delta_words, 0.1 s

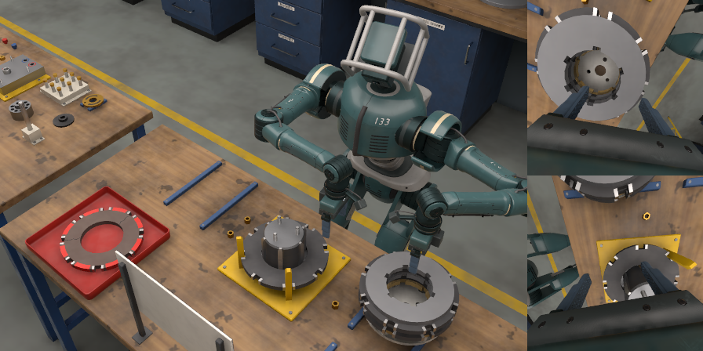R 164 1281 1185, 0 100 0, -53 0 -84, 89. L 385 1283 1055, 1 100 0, 53 -1 85, 89. Base. Camera 1490, -2 68 74, 100 3 0

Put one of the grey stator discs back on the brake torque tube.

R right 0 L right 0 B506532500
